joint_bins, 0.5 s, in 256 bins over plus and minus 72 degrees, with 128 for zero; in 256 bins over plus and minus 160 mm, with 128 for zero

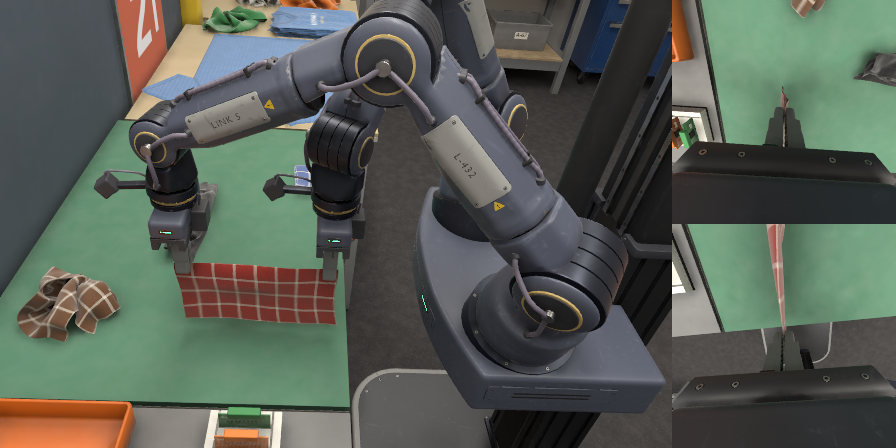R joints -43 42 1 106 -21 48 61, 340 60 882, 0 0 -100, -1 -100 0, 2. L joints -32 56 -26 71 2 61 14, 565 58 881, 0 0 -100, -1 -100 0, 2. Torso joints 475. Base. Camera 382 664 1443, -6 -79 -61, -100 2 7

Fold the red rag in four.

128 128 128 128 128 128 128 5 128 128 128 128 128 128 128 2 128 113 52 127
